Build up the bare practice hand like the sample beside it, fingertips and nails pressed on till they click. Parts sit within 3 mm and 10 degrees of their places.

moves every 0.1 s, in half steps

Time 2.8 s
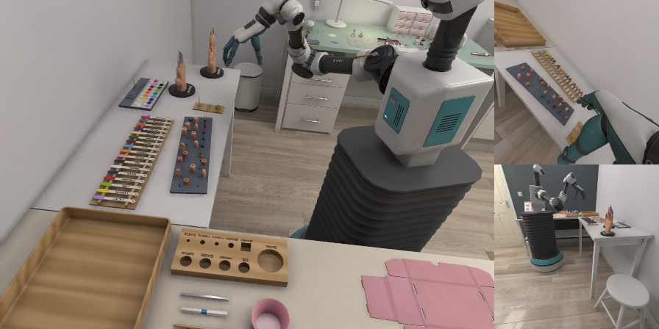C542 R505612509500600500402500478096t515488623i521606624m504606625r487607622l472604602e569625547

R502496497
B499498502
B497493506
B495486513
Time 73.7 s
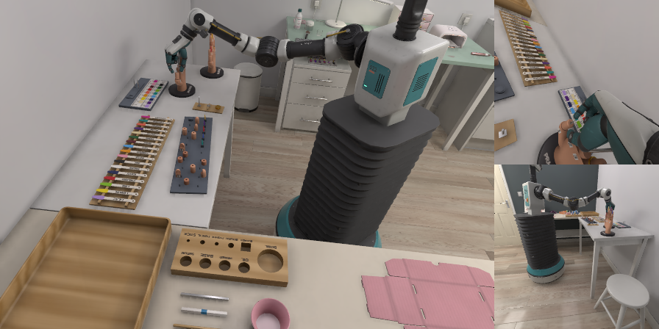C542 R436650563499600498414498450013t515527624i515566625m507544570r490540561l478540556e532623565

R507454491t500498500i500501500m499500502r500500504l500500502
R511464470500504500500m500500502
R516478447500506500500m500500502r500500502l500500502
R523496422500510500500
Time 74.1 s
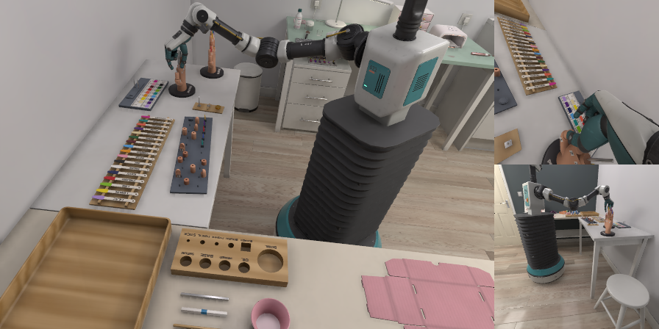C542 R438643556499600498412498453015t515526624i516568625m506544573r490540566l478540559e532624565

R526504408500514500500l501500501
R527512400501516498500l501499501
R526516398501518498500
R526522398501518498500
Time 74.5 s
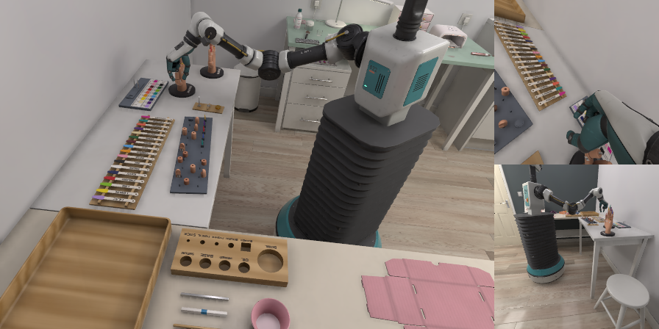C542 R442646535499600499407499464015t515526624i516568625m506544574r490540566l479539560e534635558

R526524401500520500500
R528528402500520500500
R527528404501518498500
R525532403501518498500
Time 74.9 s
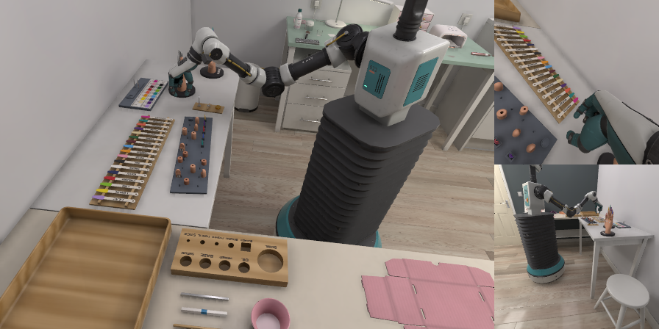C542 R447653516500600500403500477015t515526624i516568625m506544574r490540566l479539560e537645542

R522534406501516498500
R523540412501514498500
R521540420500512500500
R520538435500510500500
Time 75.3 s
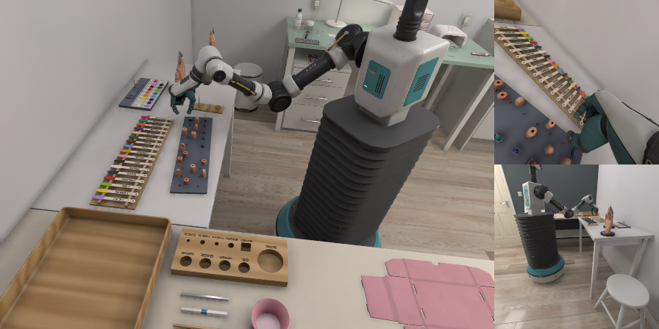C542 R451661498500600499401500487015t515526624i516568625m506544574r490540566l479539560e541651523

R515536451502506501500
R511532470
R505526484
R504514495
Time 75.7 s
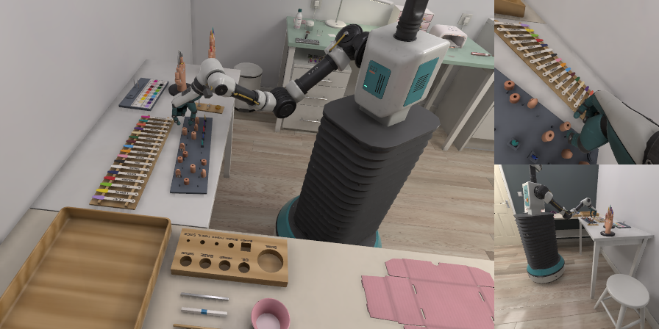C542 R453668492500600500401500489015t515526624i516568625m506544574r490540566l479539560e545654517

hold
R503498500
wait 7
R502496501
hold
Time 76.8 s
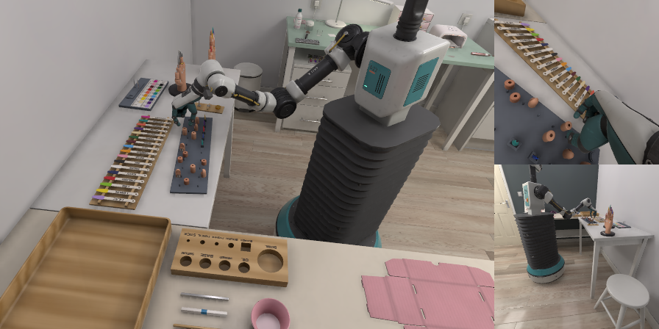C542 R453669493500600500401500489015t515526624i516568625m506544574r490540566l479539560e546654517

R500496500
hold
hold
R503496500
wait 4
R506508499
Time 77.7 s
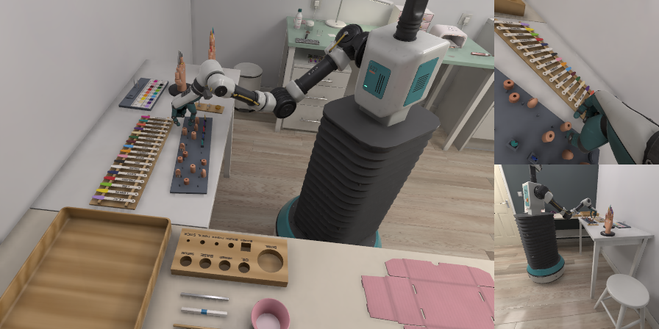C542 R452669493500600500401500489015t515526624i516568625m506544574r490540566l479539560e546654517

R506518499498502499500
R506522499
R503518500500500500500t500504500i500495500
R503512500
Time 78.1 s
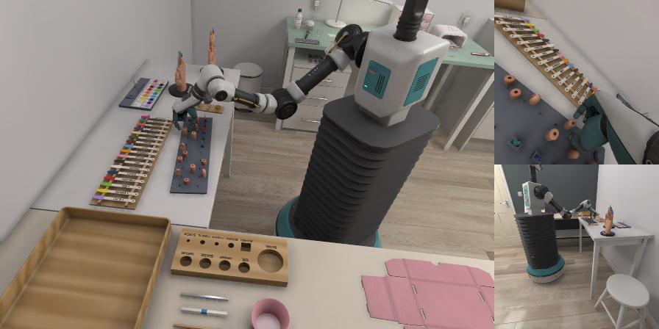C542 R453674493501600500401501489012t515527624i516565626m506544574r490540566l479539560e547656518

R503506500i500495500
Rt500503500i500495500
R503498500t500503500i500495500
Ri500494500
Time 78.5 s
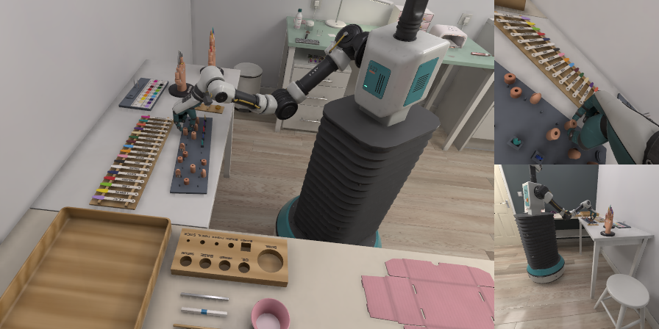C542 R453674493500600500401500489007t515530624i516561626m506544574r490540566l479539560e547656518

Rt500501500i500497499
R503494500t500505499i501494498m500500499r500500498l500501498
R503480500t500506498m500500497r500500497l501500497
R502462501t501508498i501493498
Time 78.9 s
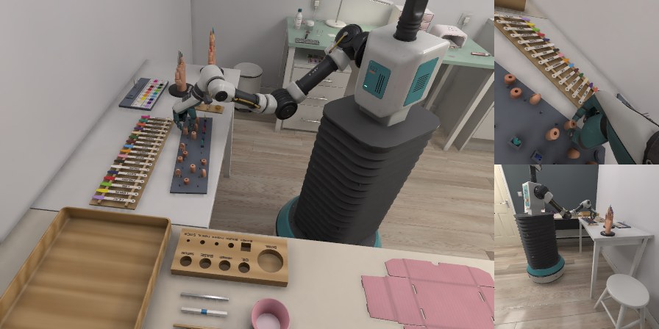C542 R453672493500600500401500489006t515531624i516559625m506544572r490540564l479539558e547656518

R498446516m500500497r500500497l500500497
R496440535m500500497r500500497
R493436558m500500497r500500497l500500498
R489430575m500500497r500500497l500501498
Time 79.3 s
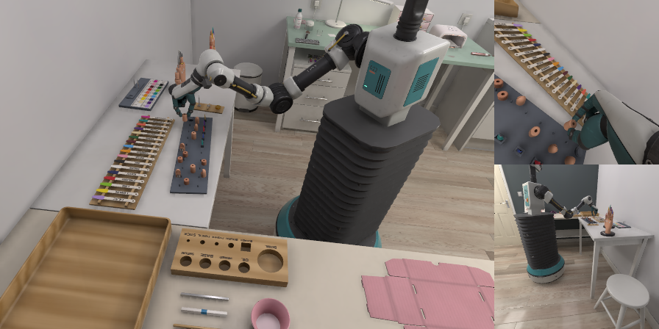C542 R451661501500600500401500489005t515531624i516558625m506544569r490540561l479539555e543653523

R486430583
R486432586m500500497r500501498l500501498
R485436587500502500500
R485436587
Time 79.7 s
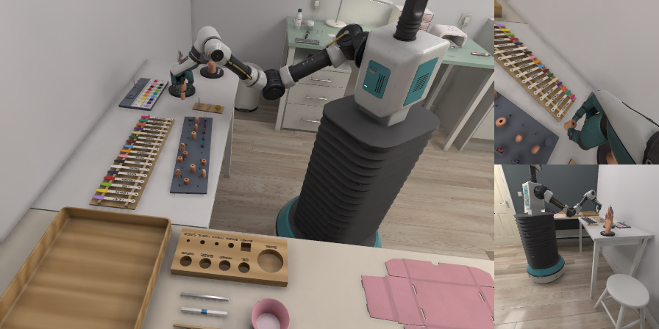C542 R448650517500600500401500489005t515531624i516558625m506544566r491541559l479540553e537646537

R486438590m500500499r499501499l500501499
R486440590
R484442592
R486444590
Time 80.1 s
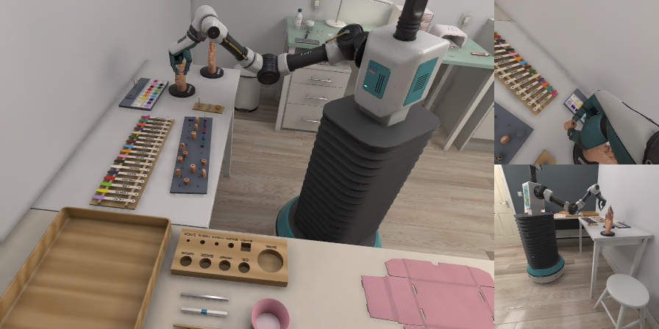C542 R444637538501600500401501490005t515531624i516558625m506545565r490542558l478541552e533636551

R486444593500502500500
R486446593
R485448595t501508498i501493498m500500499r500501500
R485450595i501492498r500501499
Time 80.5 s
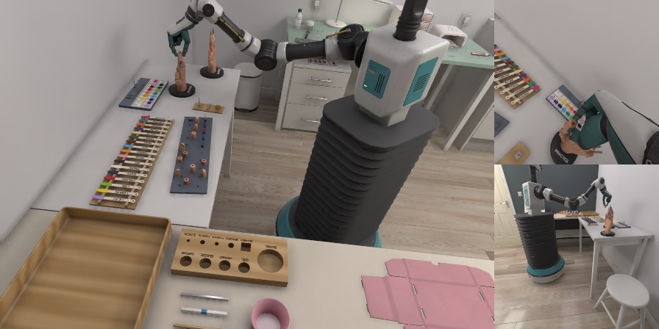C542 R440627557501600500400501491005t515531624i516558626m506545565r490542558l478541552e530625560

R486456590t501509498i502491497
R488464584t501510497i502490496m500500499r500501499
R490476571t501512497i502489496r500501499l500500499
R493490558m500500499
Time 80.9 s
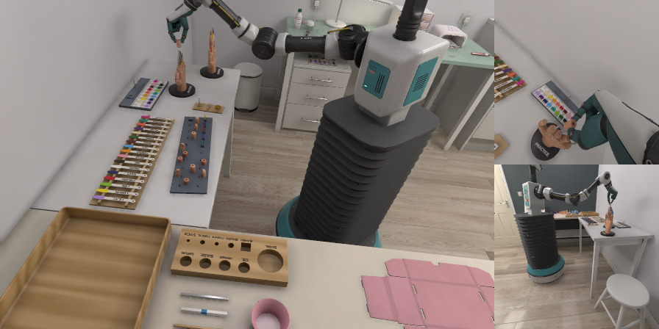C542 R437621574501600499400501491005t515532624i516558625m506545564r490543556l478541551e528614562

R499506534
R501514516t501511497
R503514502502502501500
hold
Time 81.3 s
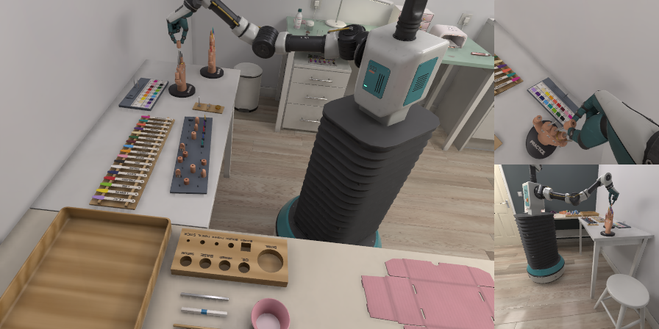C542 R437624577501600500400501491004t515532624i516558625m507545563r490543556l478541551e528613563

R504500498
hold
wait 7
R507494498
hold
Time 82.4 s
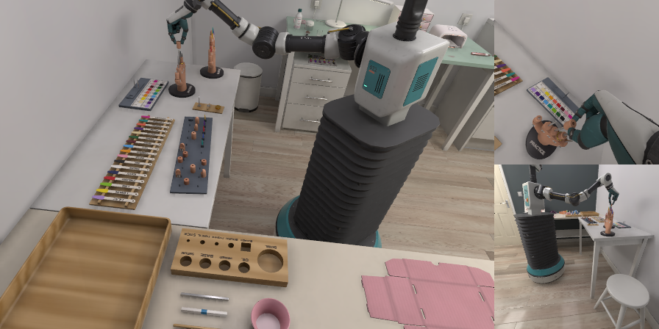C542 R437624577501600500400501492004t515532624i516558625m507545563r490543556l478541551e529614564

R506496499
hold
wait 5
R503500500
R502504501t502511497i501490497
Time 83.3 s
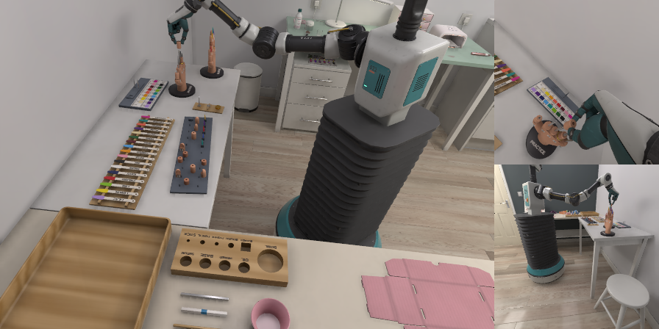C542 R437624577500600500400500492004t515532624i516558625m507545563r490543556l478541551e529614564

R503508500
R503508500
R504508498
R506508499
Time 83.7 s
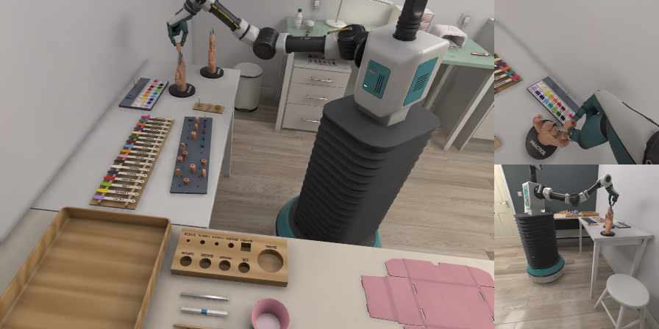C542 R436627577501600500400501492004t516532624i516559626m507545563r490543556l478541551e529615565

R506506499
hold
hold
hold
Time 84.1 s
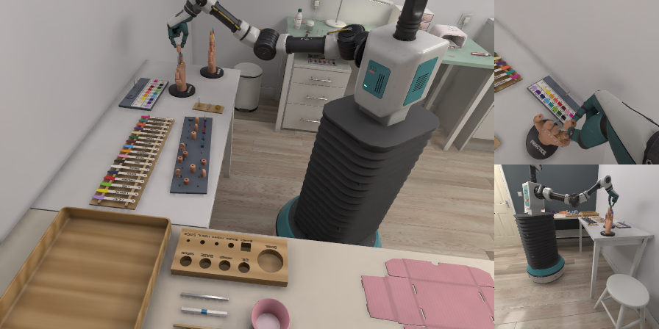C542 R437628577501600500400501492004t516532624i516559626m507545563r490543556l478541551e530616565

R504508498
R504520498
R503532500
R504538501
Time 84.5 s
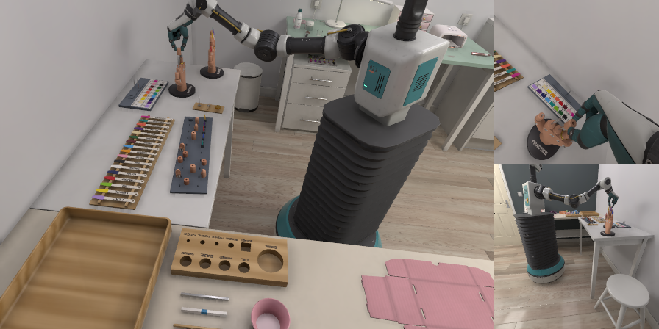C542 R436632577501600500400501492004t516532624i516558626m507545563r490543556l478541551e531618567

R506540499
R504538498
R504530498
R504522498t500508498i501492497
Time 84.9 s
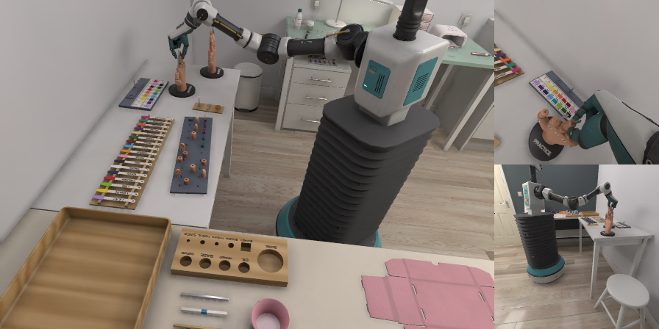C542 R436641577501600500400501492004t516532624i516558626m507545563r490543556l478541551e534622569

R506512499t500503499i500497499
R503504500t500499500i500501500
Rt500497500i499503500
R504498498t500495500i499505500
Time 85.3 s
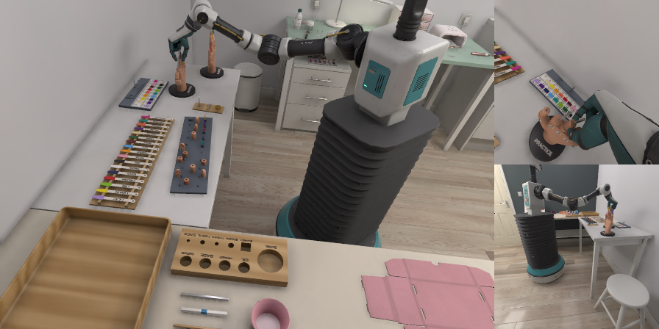C542 R436643577500600500400500492007t515530624i515560626m507545563r490543556l478541551e534623570

Rt500494500i499508500m500500502r500498503l500500503
Rt500497500i500506500m500499507r500499503l500499503
Ri500503500m500499505r500498507l501498506
R506482499t500501500r500500504l501499504
